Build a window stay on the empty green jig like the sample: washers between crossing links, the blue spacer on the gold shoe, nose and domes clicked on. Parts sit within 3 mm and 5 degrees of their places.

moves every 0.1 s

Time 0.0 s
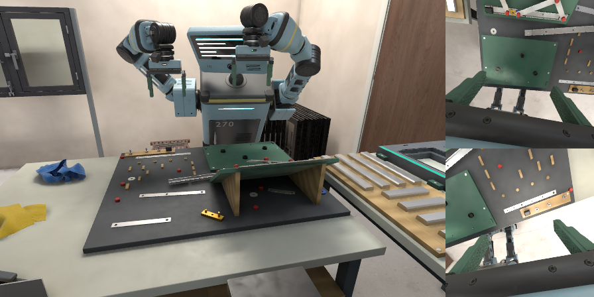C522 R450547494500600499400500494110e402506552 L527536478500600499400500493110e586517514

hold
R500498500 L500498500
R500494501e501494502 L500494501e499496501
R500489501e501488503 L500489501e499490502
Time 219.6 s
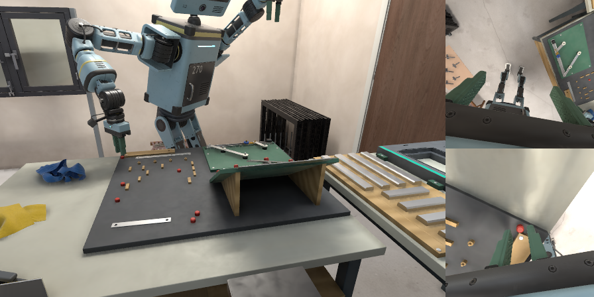C522 R399604487500600500422501563026e361493526 L562477577501600500453500412110e545458643

R500514500
R500509500
R500506500
R500503500
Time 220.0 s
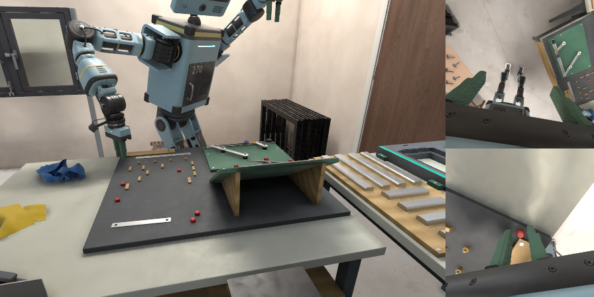C522 R399608487500600500422500563026e363495524 L562477577501600500453500412110e545458643

hold
hold
R500500500500500500474
hold
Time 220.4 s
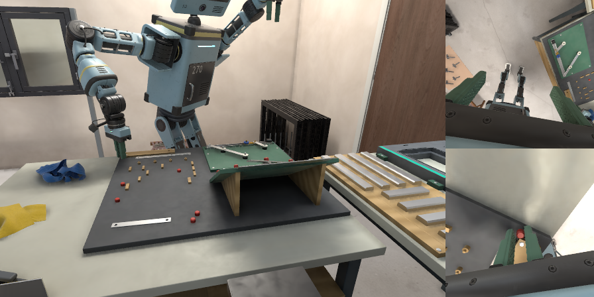C522 R399608487500600500422501563013e363495523 L562477577501600500453500412110e545458643

hold
hold
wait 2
R500494500
R503488501500498500500
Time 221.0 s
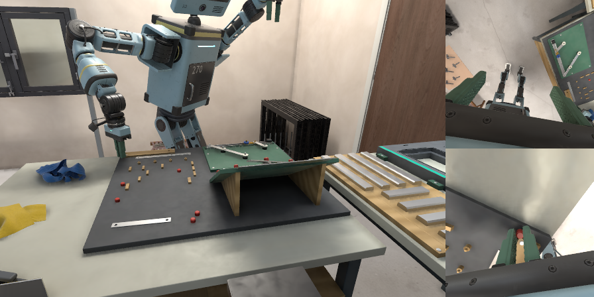C522 R399606487500600499422501562013e363494524 L562477577501600500453500412110e545458643

R518483504500495500500e498497503
R534483507500493500500e503500496
R544489509500491501500e509505486
R549496511500490501500e515510479
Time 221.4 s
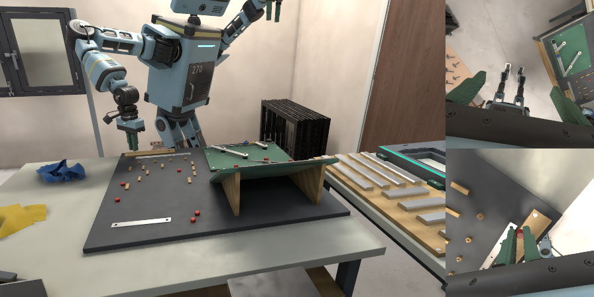C522 R414600490500600499415500553013e364494522 L562477577501600500453500412110e545458643

R551499510500490500500e518513476
R550501511501490499500
R551500511500491499500
R550500511500491500500
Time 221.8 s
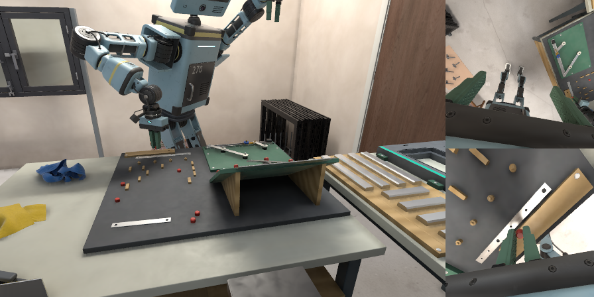C522 R436600495500600499409500540013e373500511 L561477577501600500453500412110e545458643

R550499511500490500500
R550499511500490499500
R550498511500490499500
R549496511500491500500
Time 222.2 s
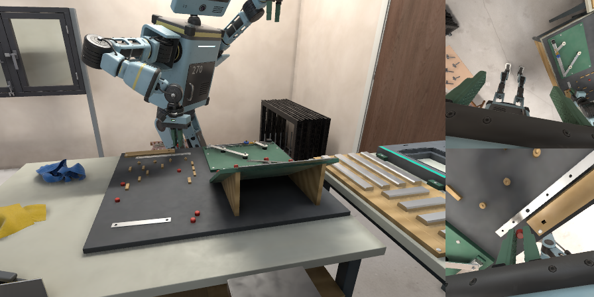C522 R458599499501600499404501526013e387508500 L562477577501600500453500412110e545458643

R550494511500491500500
R549492511500490500500
R549490510500490500500
R546489510500491500500e543509489
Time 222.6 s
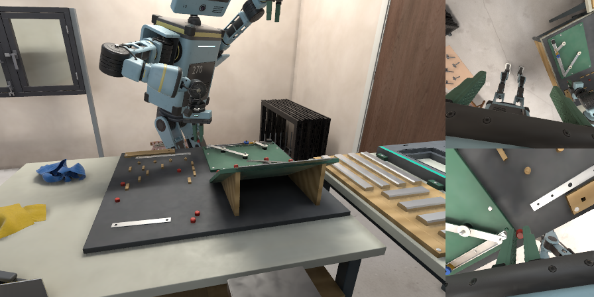C522 R479596504501600499401501512013e405514492 L562477577501600500453500412110e545458643

R537491508500493500500e536504492
R526494506500496500500
R512498503500498500500
R504498501
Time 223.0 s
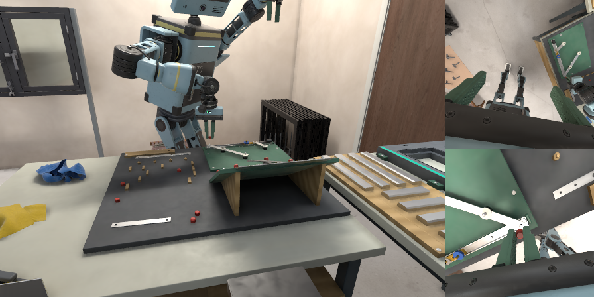C522 R489593506500600499400500507013e417516490 L562477577501600500453500412110e545458643

hold
hold
hold
hold
R499508500
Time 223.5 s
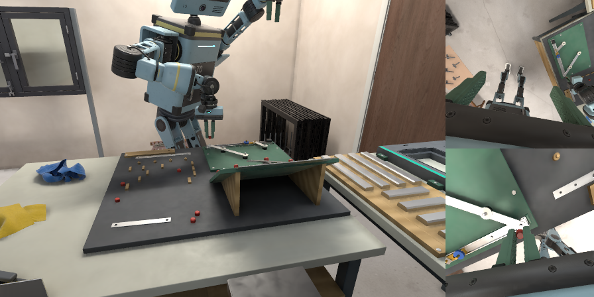C522 R489593506500600499400501507013e417516490 L562477577501600500453500412110e545458643

R499515500
R499515500
R500509500500499500500
R501506500500492500500
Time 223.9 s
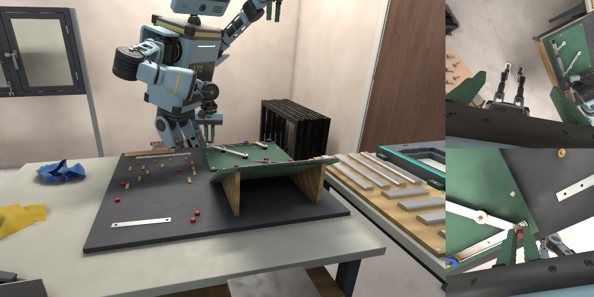C522 R489599506500600499400500505013e418518490 L562477577501600500453500412110e545458643

R501506500500485500500
R500506500500482500500
R500506500500482500500
R500507500500488500500
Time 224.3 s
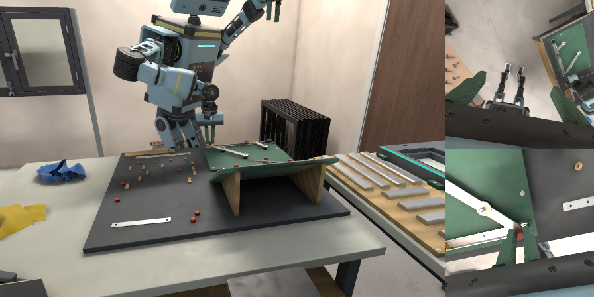C522 R489600506500600499402500480013e418518490 L561477577501600500453500412110e545458643

hold
hold
hold
R499502500
R499498500500499500500
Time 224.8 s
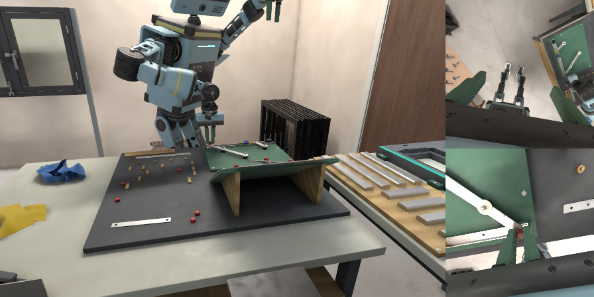C522 R489600506500600499402500478013e418518490 L562478577501600500453500412110e545458643

R500499500500493500500
R501501499500485500500
R501505500500482500500
R500506500500483500500
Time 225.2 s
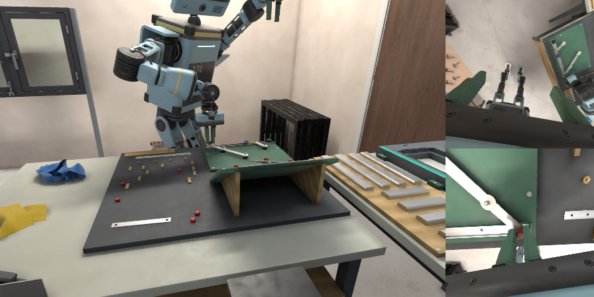C522 R489600506500600499408500461013e418518490 L561477577501600500453500412110e545458643

R500506500500489500500
hold
hold
hold
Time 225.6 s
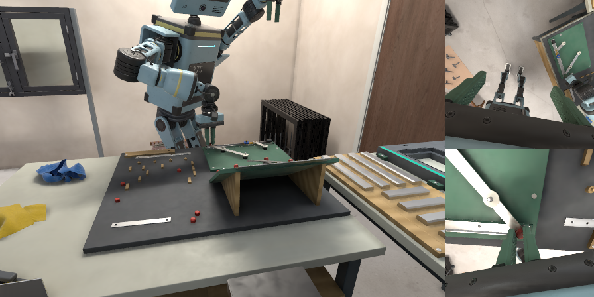C522 R489601506500600499412500452013e419519490 L562477577501600500453500412110e545458643

R501504500
R501506500
R501508500
R500510500
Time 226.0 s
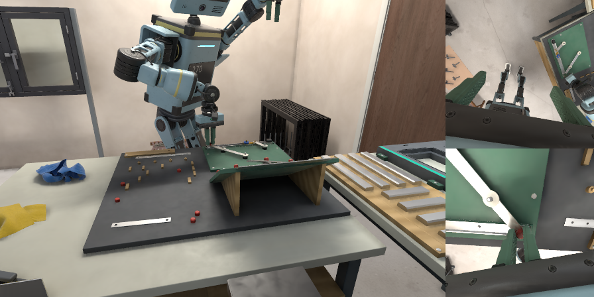C522 R489601506500600499412500452013e419519490 L561477577501600500453500412110e545458643

hold
hold
R501505500e502497499
R501501500500500500510e501497499
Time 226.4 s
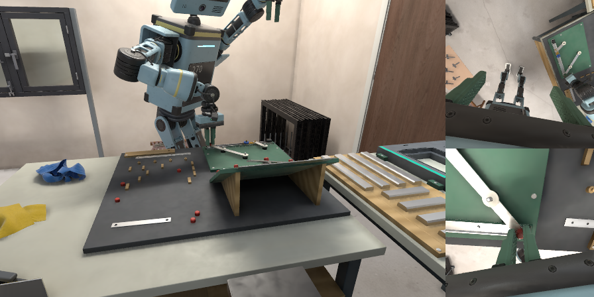C522 R489601506500600499412500452013e419518490 L561477577501600500453500412110e545458643

R501500500500500500508
hold
hold
hold
